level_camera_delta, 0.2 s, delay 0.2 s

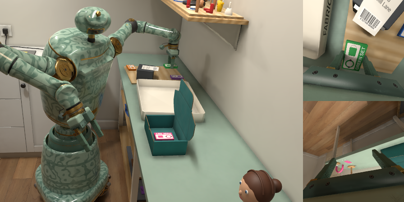R -156 650 935, 55 81 -20, 22 9 97, 110. L 195 665 1921, 1 100 0, -24 0 97, 55. Base. Camera 784, 4 44 90, 100 -10 0

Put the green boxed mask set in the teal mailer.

R500500500500500500500 L477500395499502501497 B500500500
